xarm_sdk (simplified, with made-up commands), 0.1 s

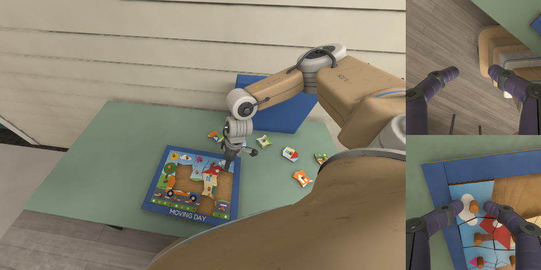R 300 -293 35, 0 1 -100, -62 79 0, 23, tips 0 -20 146, 0 20 147. L 319 288 327, 0 -1 -100, -4 -100 1, 35, tips 0 26 146, 0 -26 146. Base. Head -31 52. Camera 85 -40 627, 53 -32 -78, -52 -85 0
right.set_servo_cartesian([299.7, -293.5, 35.3, 179.8, 0.4, -141.8])
right.set_gripper_position(158)
right.move_thumb(0.0, -20.2, 146.3)
right.move_index(0.0, 19.8, 147.1)
left.set_servo_cartesian([319.3, 288.2, 326.7, 179.6, 0.2, -2.4])
left.set_gripper_position(237)
left.move_thumb(0.0, 26.2, 145.7)
left.move_index(0.0, -25.6, 146.5)
base.move(0.0, 0.0, 0.0)
head.move(-31.4, 51.5)

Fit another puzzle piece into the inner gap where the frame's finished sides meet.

right.set_servo_cartesian([300.4, -294.1, 43.8, 179.9, 0.4, -141.8])
right.set_gripper_position(235)
right.move_thumb(0.0, -25.4, 146.2)
right.move_index(0.0, 25.5, 147.0)
left.set_gripper_position(240)
left.move_thumb(0.0, 27.0, 145.8)
left.move_index(0.0, -25.7, 146.4)
